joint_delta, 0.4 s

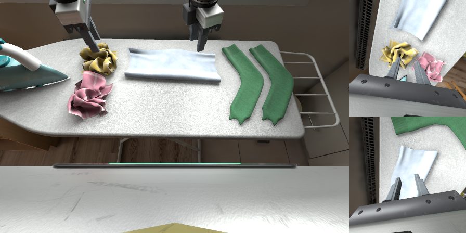R joints 96 18 -109 82 -84 73 -52, 498 -65 972, 5 0 -100, -91 -40 -4, 36. L joints 98 45 -106 95 95 -78 -32, 474 220 993, 1 0 -100, -99 -16 -1, 37. Torso joints 477. Base. Head 0 66. Camera 99 0 1326, 41 0 -91, 0 -100 0

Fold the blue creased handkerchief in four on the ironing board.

R489431513457490503389500 L512572498564492489549500
